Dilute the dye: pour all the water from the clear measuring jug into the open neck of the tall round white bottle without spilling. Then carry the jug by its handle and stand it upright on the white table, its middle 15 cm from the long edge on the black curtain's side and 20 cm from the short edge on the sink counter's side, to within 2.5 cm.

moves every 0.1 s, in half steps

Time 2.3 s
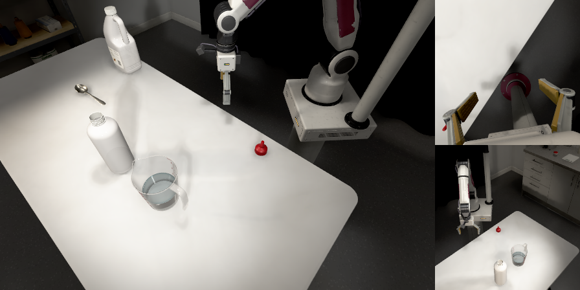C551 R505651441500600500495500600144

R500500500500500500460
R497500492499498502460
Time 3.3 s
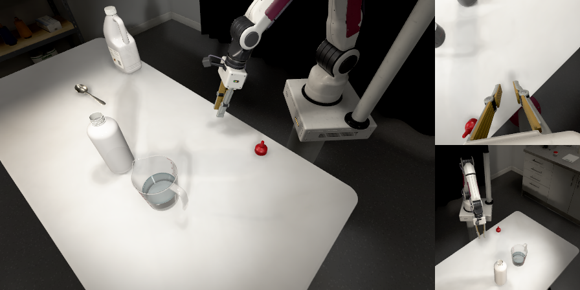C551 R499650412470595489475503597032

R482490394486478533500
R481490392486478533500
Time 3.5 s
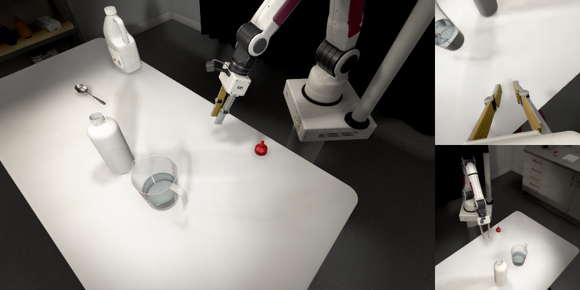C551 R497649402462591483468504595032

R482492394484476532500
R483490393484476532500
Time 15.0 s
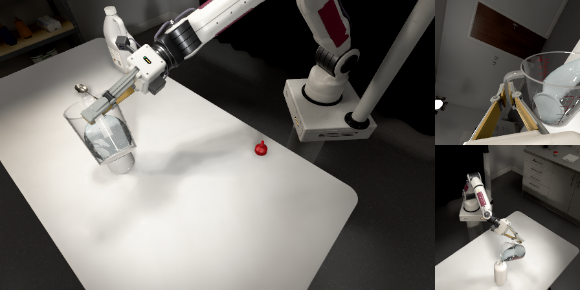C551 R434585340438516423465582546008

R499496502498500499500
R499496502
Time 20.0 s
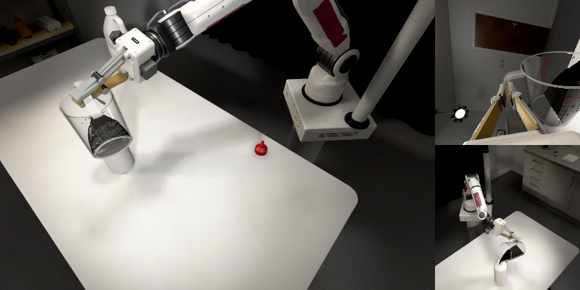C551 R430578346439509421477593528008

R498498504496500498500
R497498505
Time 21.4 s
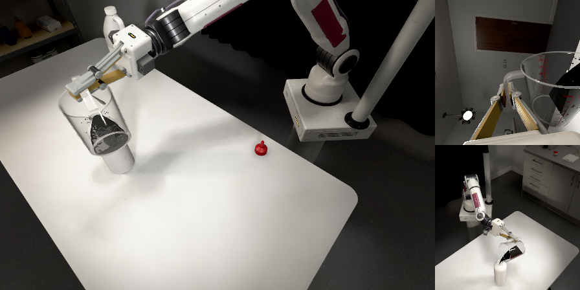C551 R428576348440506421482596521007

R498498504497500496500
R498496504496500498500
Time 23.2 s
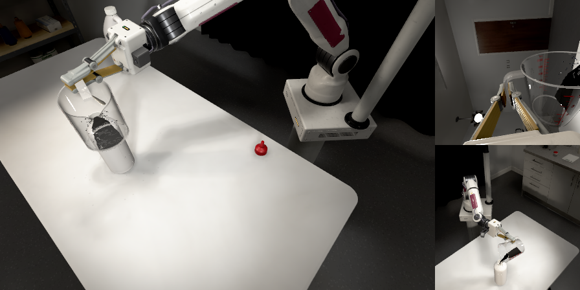C551 R425574352440503420489599511007

hold
hold
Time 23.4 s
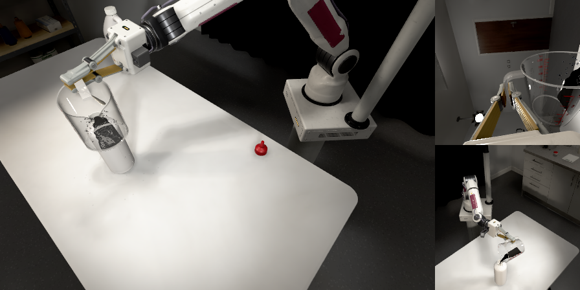C551 R425574352440502420489599510007

hold
hold
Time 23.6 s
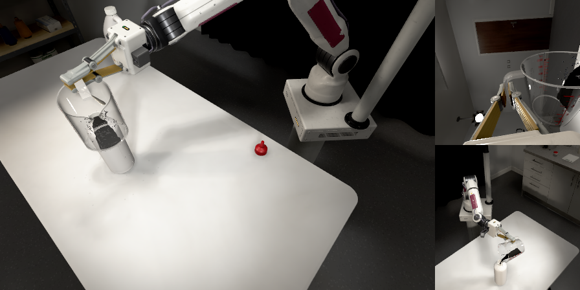C551 R425574352440502420489599510007

R499500502499500497500
R498498504
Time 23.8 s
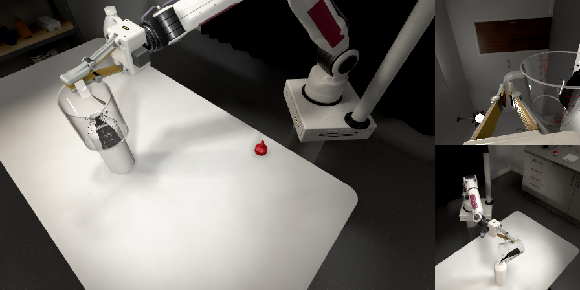C551 R425574353440502420490599510007

R495496506497500496500
R495496506495500497500
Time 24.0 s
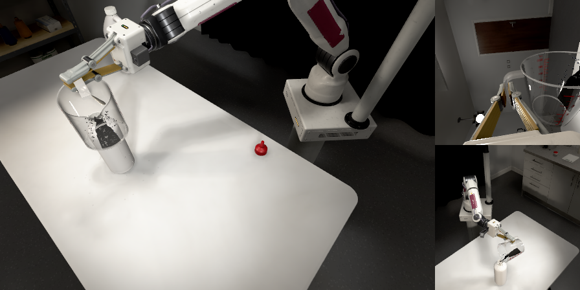C551 R425573353440502420491599510007

R494496508495500497500
R494496508495500497500
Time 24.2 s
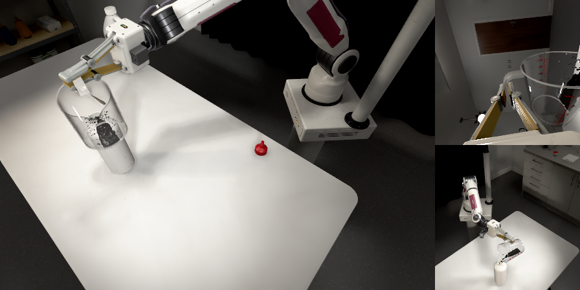C551 R424573354440501420492599508007

R493496510496502496500
R494498508496502496500
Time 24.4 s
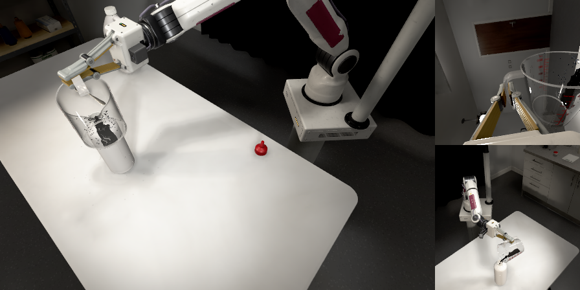C551 R424573355440501420493600506007

R494498508495500497500
R495498506495500497500
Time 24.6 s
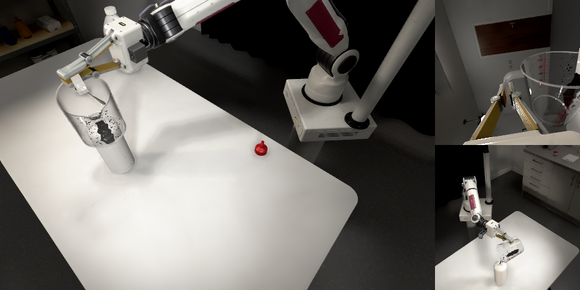C551 R423572355440500420494600504007

R495498506495500497500
R496496507496500496500
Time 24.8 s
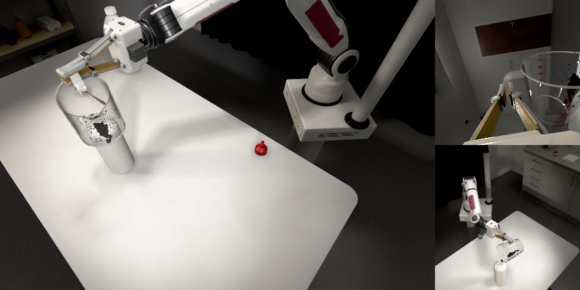C551 R422572356440499420495600503007

R495498509496500496500
R495496509495500497500
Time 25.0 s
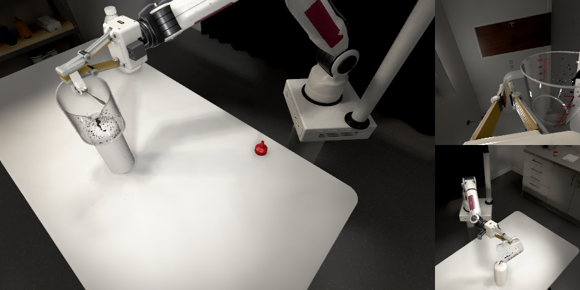C551 R422572357440499420497600501007

R494498508493500496500
R493498510493500496500
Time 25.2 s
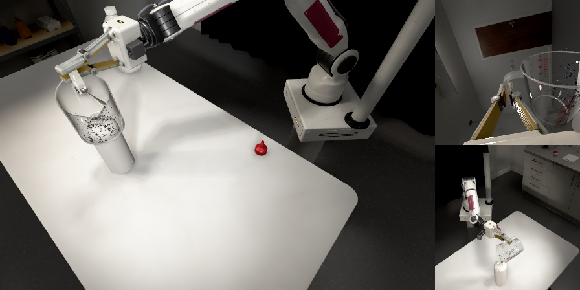C551 R422572358440498420498600499007

R493498510494500495500
R492496512494500495500
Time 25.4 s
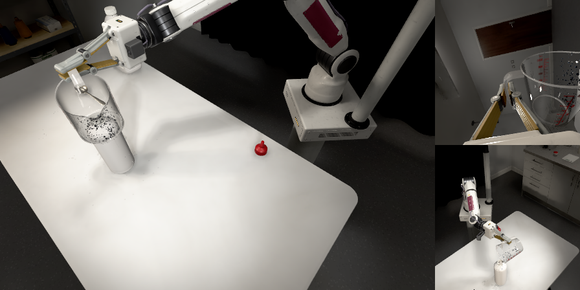C551 R421572358440497420499600497007

R492496512492500494500
R491496513491500495500
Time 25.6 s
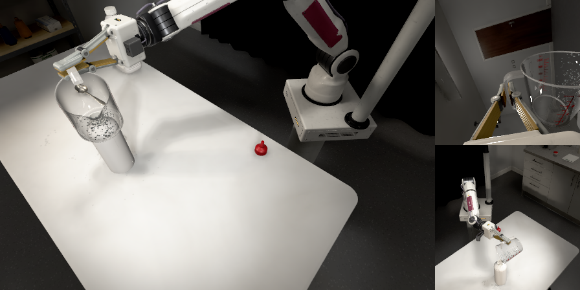C551 R420571360440497420502600494007

R491496513491500495500
R488496514490500493500
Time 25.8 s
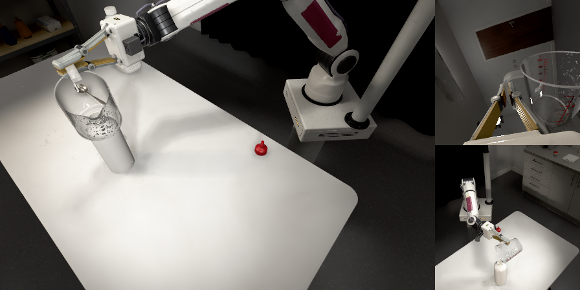C551 R419571361440495420503600492007

R488498514490500493500
R488498514490500493500
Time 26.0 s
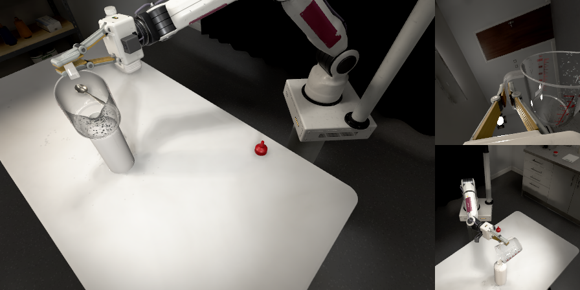C551 R418571362439494421506599488007

R491498513491500495500
R492498512491500495500
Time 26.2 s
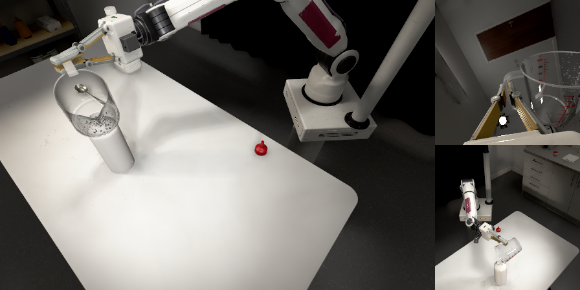C551 R417570363439493421507599486007

R494500508
R497500505497500496500
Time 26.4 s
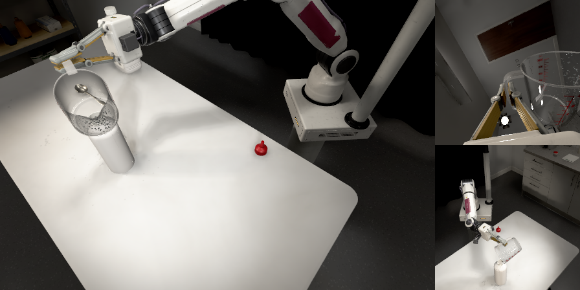C551 R417570364439492421508598484007

R499498502
hold
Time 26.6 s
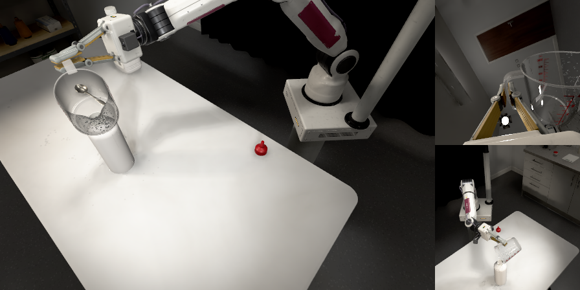C551 R416570365439493421509598484007

hold
hold
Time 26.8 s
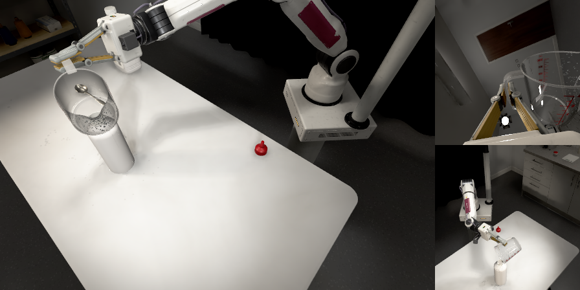C551 R416570364439493421509598484007

R505502494503500504500
R512502486510500507500
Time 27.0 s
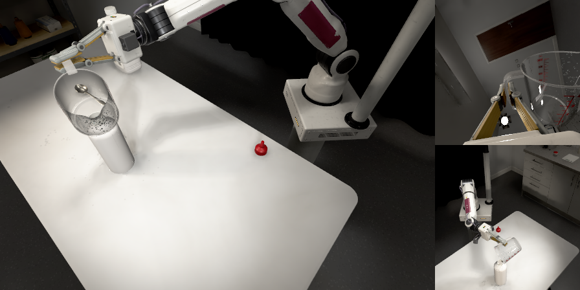C551 R417571364439493421508599485007

R521502472516500513500
R526504462523500516500
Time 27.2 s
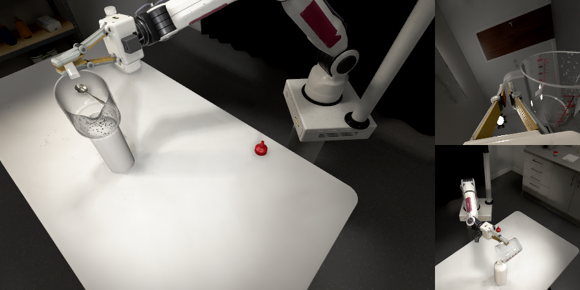C551 R419571361440495420504600491007

R532508454530500520500
R535510448534500522500
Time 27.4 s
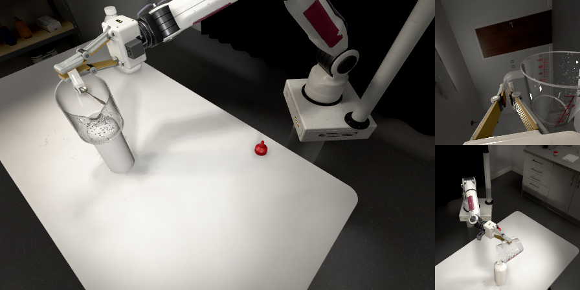C551 R422571357440499420497600501007

R537514449535500524500
R538520447535500524500
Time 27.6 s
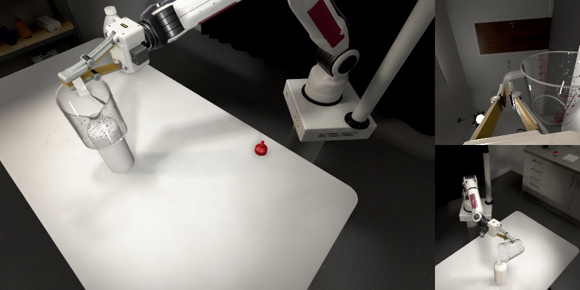C551 R425573352440503420489599512007

R541524449535500524500
R545526447535498524500
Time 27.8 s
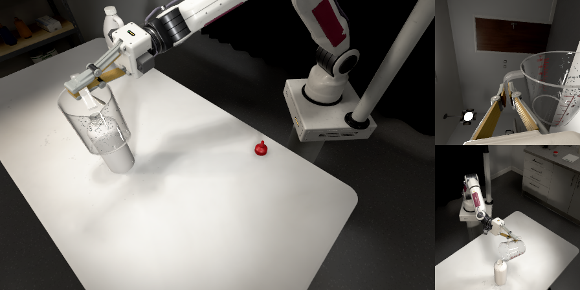C551 R429575347439507421481595523007

R551530447535498524500
R556534447535498524500
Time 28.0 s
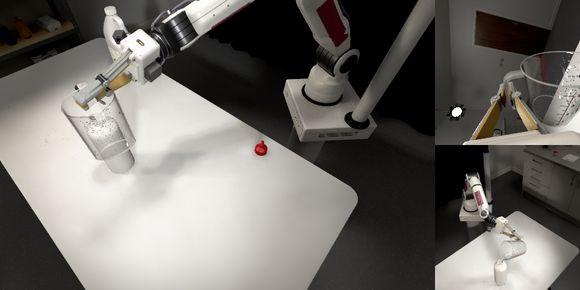C551 R433577343439510421475592531007

R565536448537498525500
R571536448535496524500
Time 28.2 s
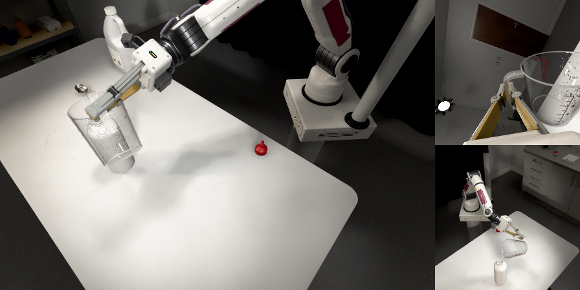C551 R438581338438514423467585541007

R581538451535492524500
R589540457535490524500
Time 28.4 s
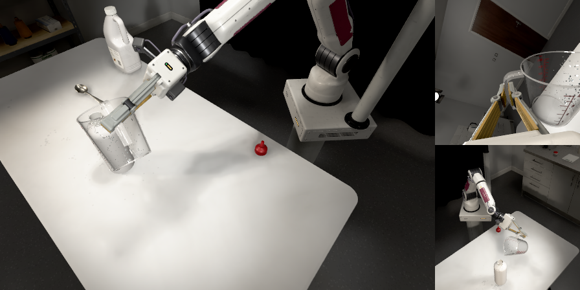C551 R448585333439518423458575551007

R597542464532486525500
R605542470530482524500
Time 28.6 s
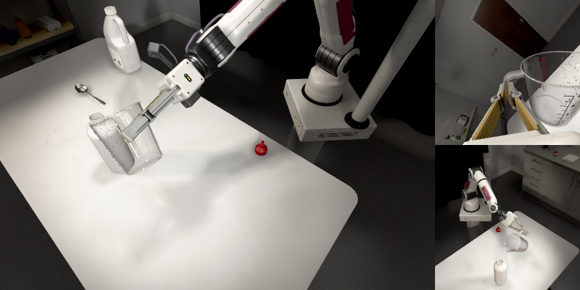C551 R457589329440521423450566556007

R607542478529478523500
R613540485528476525500
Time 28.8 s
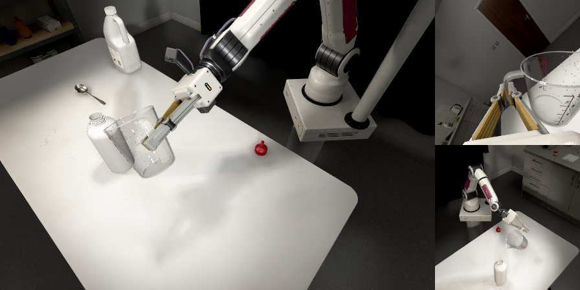C551 R467593328444524421441556558007

R613540494526472524500
R612540501521470524500
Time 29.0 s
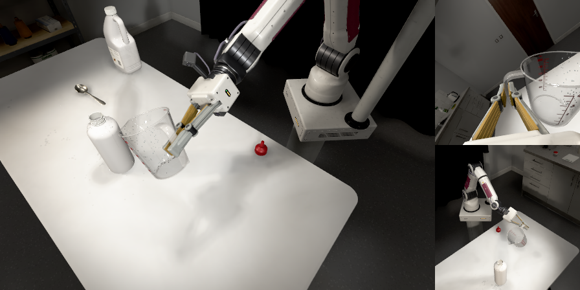C551 R478596327449525418432546557007

R610538509520468523500
R607536514518466522500
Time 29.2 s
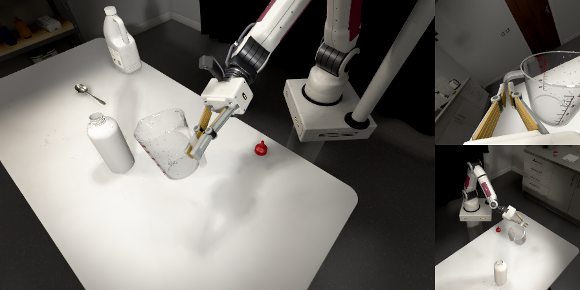C551 R488600328455526415423537552007

R606534520516464522500
R602534525514462521500
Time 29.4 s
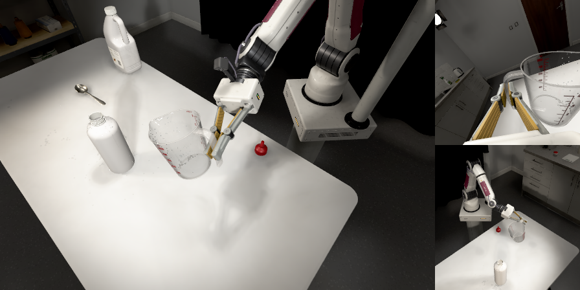C551 R498603330463528412416529545007

R599532530510462521500
R596530533508460520500
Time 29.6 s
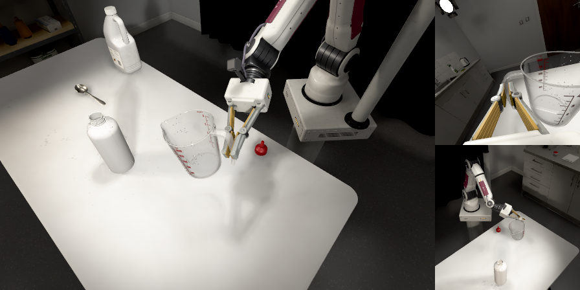C551 R505606332469528409411524538007

R594530536506460519500
R588528538507460517500
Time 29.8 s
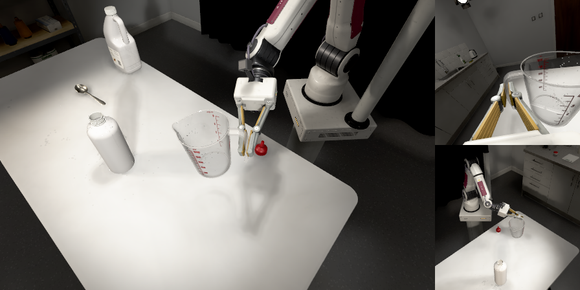C551 R516609336481529406404516524007

R585528541505458516500
R581526543504458515500
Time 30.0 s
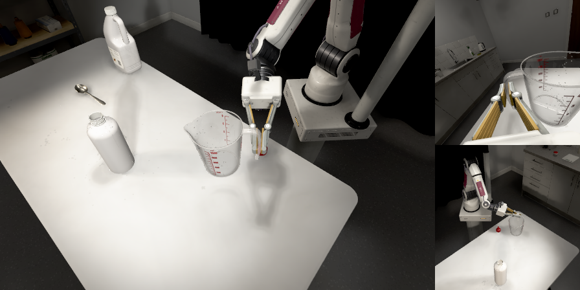C551 R524611340492529405401510512007

R578526544502456514500
R578524544501456512500
